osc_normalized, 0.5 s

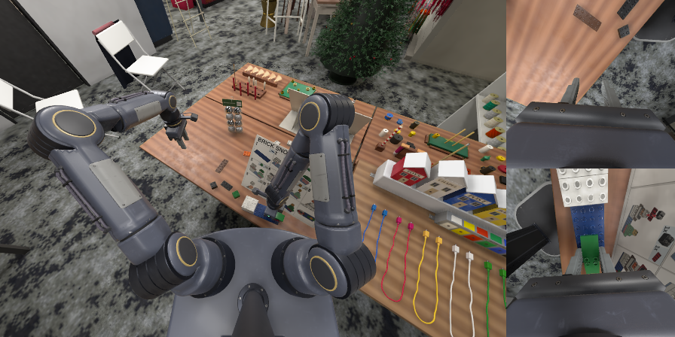R 287 -87 53, 0 0 -100, 91 -40 0, 30. L 560 317 231, 0 0 -100, -100 4 0, 42. Base. Head 0 58. Camera 43 1 835, 53 0 -85, 0 -100 0

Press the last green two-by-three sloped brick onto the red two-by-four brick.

[-0.002, -0.006, -0.071, 0.000, 0.000, 0.000, 1.00, 0.000, 0.000, 0.000, 0.000, 0.000, 0.000, 0.23, 0.000, 0.000, 0.000, 0.000, 0.000]
